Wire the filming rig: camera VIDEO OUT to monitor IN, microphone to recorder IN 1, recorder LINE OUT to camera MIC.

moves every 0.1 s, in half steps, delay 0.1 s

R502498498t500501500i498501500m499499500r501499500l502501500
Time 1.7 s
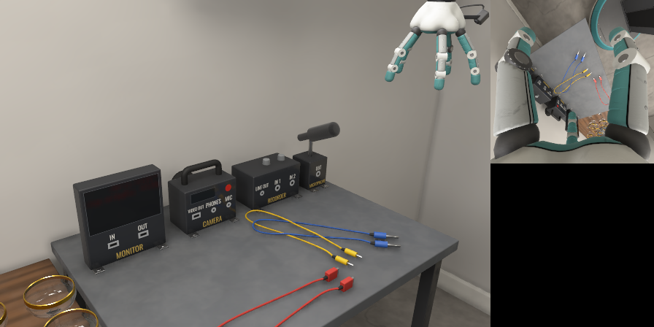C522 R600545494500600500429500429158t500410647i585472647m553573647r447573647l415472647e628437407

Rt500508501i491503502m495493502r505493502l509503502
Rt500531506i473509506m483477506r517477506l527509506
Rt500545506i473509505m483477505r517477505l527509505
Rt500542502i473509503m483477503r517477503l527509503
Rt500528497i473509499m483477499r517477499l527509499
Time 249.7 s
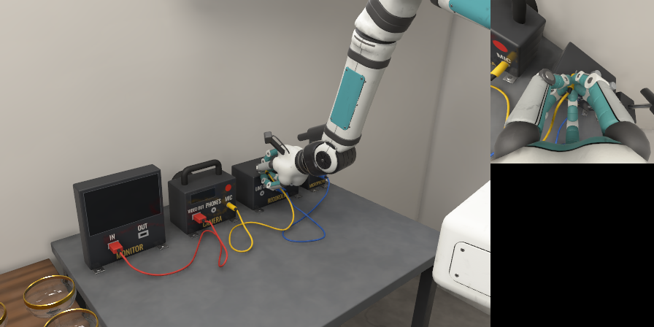C522 R515614520445546570584527547007t500488644i510496647m506508644r493511645l488495646e568492439

Rt500508495m490488490r510484488l519507487
Ri477508483m490487489r511483487l520508486
Rt500509494i476509482m489486488l521509485
Rt500510494i475509482r512482486l522509485
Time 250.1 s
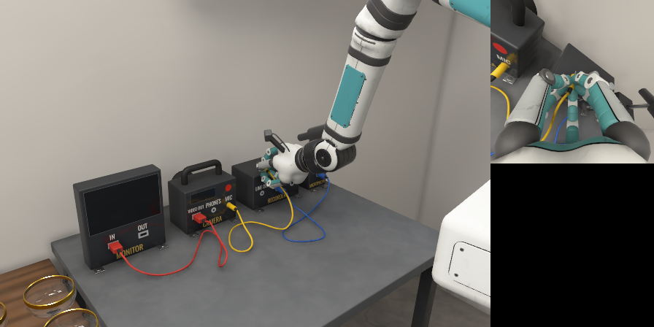C522 R515613520445546570584527547006t500489643i510496647m506508644r494511645l488494645e568491438

R503496496t500511493i474510481m488485487r512481485l523509484
R510492489
R517490478
R532494460
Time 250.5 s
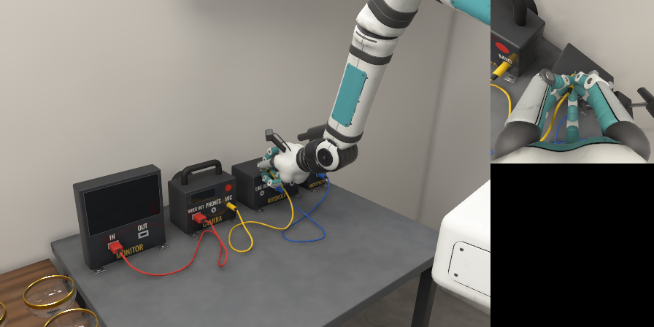C522 R517612518445546570584527547006t500489643i510496647m506508644r493511645l488494645e569489438

R542502445502500502500i474509480l522510484
R539520447513500510500
R530540456522500517500l522511484
R513560476526500520500
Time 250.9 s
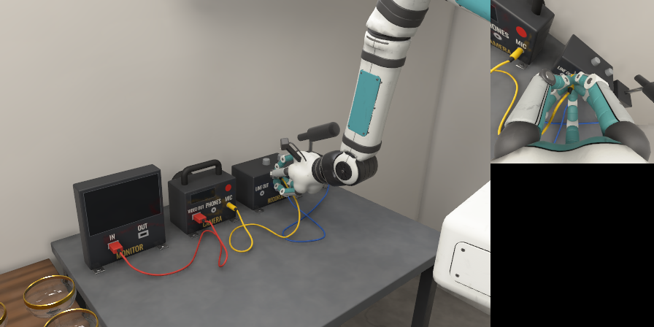C522 R524616508443537573582529549006t500489643i510496647m506508644r493511645l488494645e570493440

R501568494524500517500
R494562503515500512500
R493544507
R497522506
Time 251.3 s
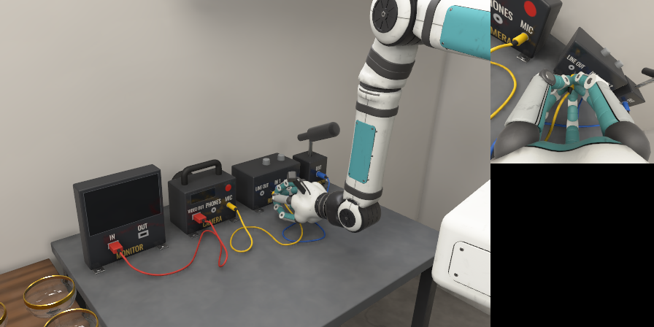C522 R523628508440523577579530553006t500489643i510496647m506508644r493511645l488494645e568513444

hold
hold
hold
R495500505495498495500
R490500513493496493500
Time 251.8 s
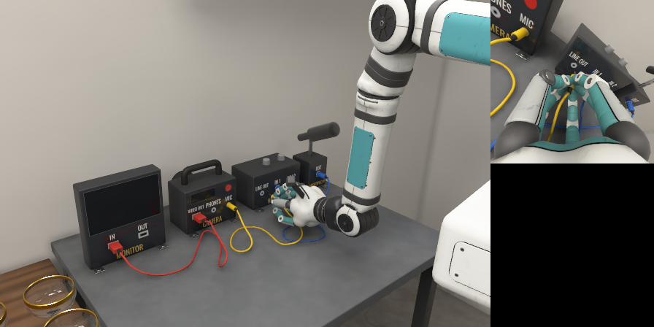C522 R523629508440524576579530553006t500489643i510496647m506508644r493511645l488494645e568513444

R488498515493496495500
R488498515495496495500
R493496509498498498500
hold
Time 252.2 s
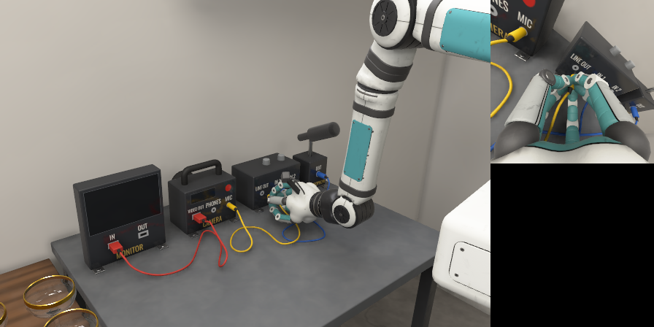C522 R520629512439530574579529554006t500489643i510496647m506508644r493511645l488494645e568512444

Rt500510494l522512484
hold
hold
R498498502
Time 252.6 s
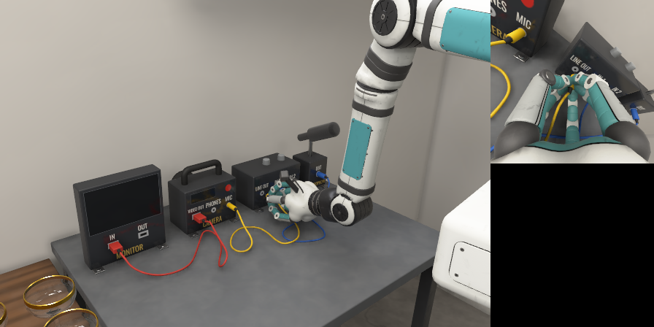C522 R520629512439530574579529554006t500489643i510496647m506508644r494511645l488495645e568512444

R496500503
R496500503
R496498503
R495496505
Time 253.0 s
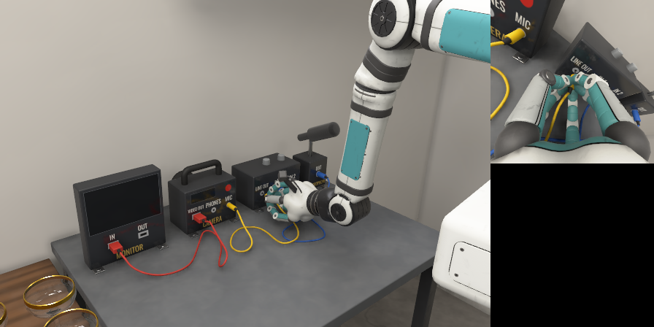C522 R519630513439530574579529554006t500489643i510496647m506508644r494511645l488495646e568512444

R497498506
R497498504
hold
hold
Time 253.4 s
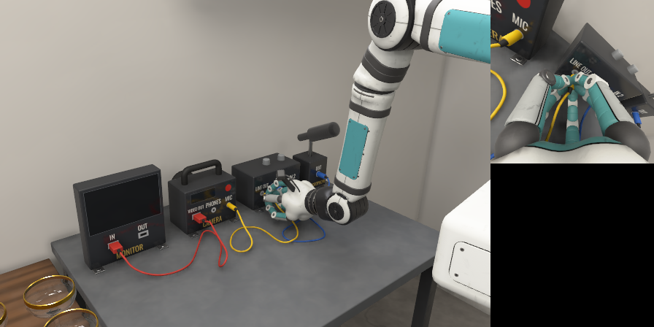C522 R518630514439530574579529553006t500489643i510496647m506508644r494511645l488495646e568512444

hold
hold
R497496504
R495496509
R492496513
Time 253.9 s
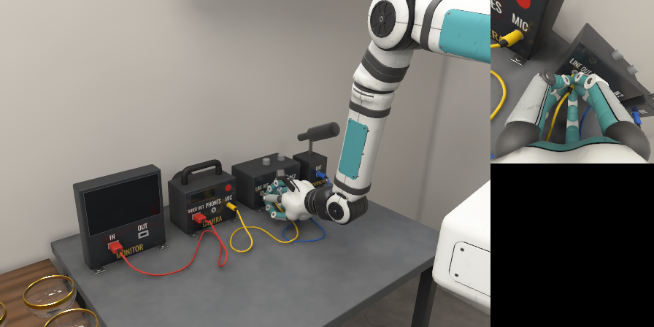C522 R518630514439530574579529553006t500489643i509496647m506508644r494511645l488495645e568512444

R488496517
R485496518
R485494520
Rl522509484
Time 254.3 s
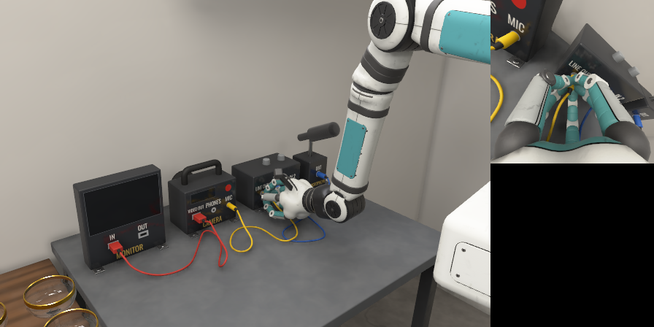C522 R517630516439530573579529553006t500490643i509497647m506508643r493511645l488495645e567513444

R490496513
hold
hold
R499496504
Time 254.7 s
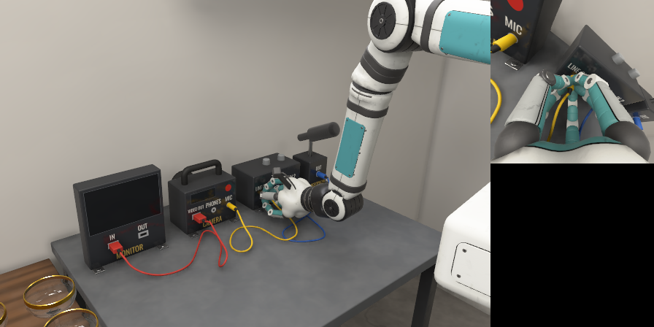C522 R517630516439530573579529553006t500490643i509497647m506508643r493511645l488494645e567513444

R505496495
R505498495
hold
hold
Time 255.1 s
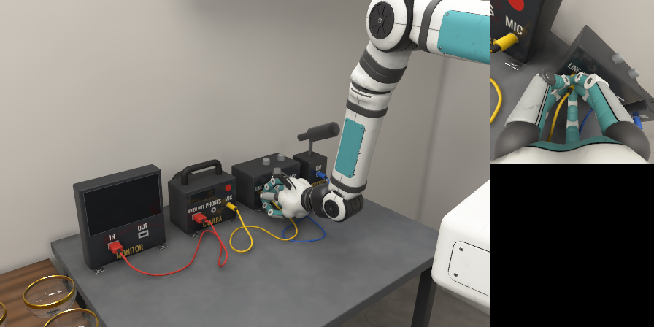C522 R517630516439530574579529554006t500489643i509497647m506508643r493511645l488494645e567513444

R504496497t500505497i486505492m494492494r507490494l512505493
Rt500500499i499500500m500499500r500499500l501500500
Rt500499500i501500500m500501500r500501500l499500500
Rr499500499
Rt500500499i500500499m501500499r500500499l500500499
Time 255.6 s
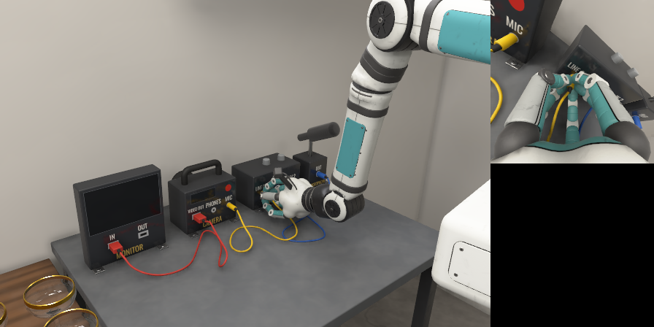C522 R517629516439530574579529554010t500487644i511496648m506509644r492513646l486493647e567513444

Rt500499500i501500499m501501500r500500499l500500499
Rt500495500i504499499m503504500r497503499l496499499
Rt500489502i510497499m506508501r493508500l490499499
Rt500487502i514496500m508511502r492510501l488498500
Rt500491502r494507502l491499501
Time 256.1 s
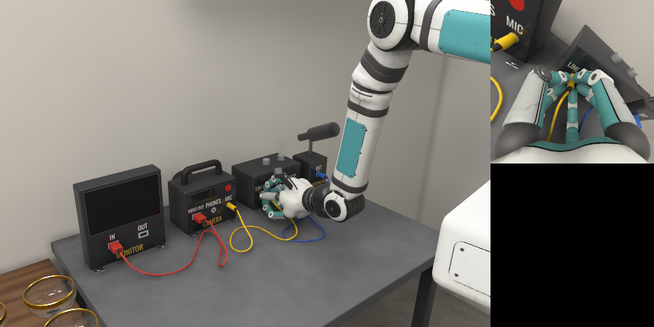C522 R517629516439530574579529554027t500478645i519494646m512516645r487519645l478492645e567513444

Rl496499501
Rt500498501m502503501
hold
hold
R507494491498502498500
